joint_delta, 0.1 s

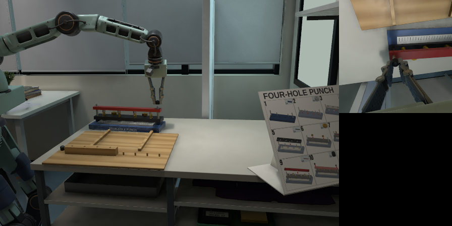R joints -3 65 -7 42 22 73 89, 723 79 147, 2 26 -97, -100 10 0, 16. Torso joints 391. Base. Camera 684 -1317 439, 6 97 -25, 100 -7 -2

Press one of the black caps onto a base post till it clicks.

R501505500494500501500484 B500500500
